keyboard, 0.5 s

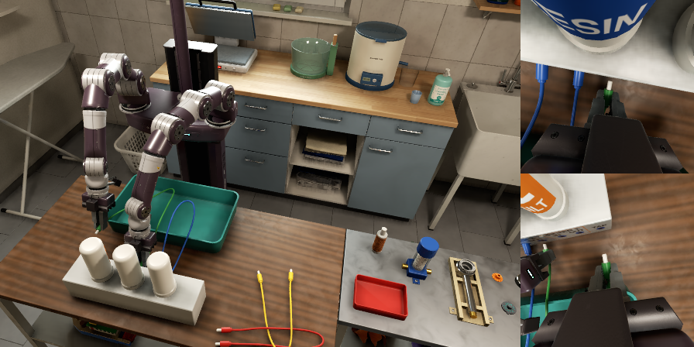R -529 1013 858, -7 95 -30, -97 0 23, 14. L -379 1102 769, -6 97 -25, -98 0 22, 14. Base. Camera 1148, 2 66 75, 100 -3 0

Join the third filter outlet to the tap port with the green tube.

R> x14 L> a1 r1 s15 x14
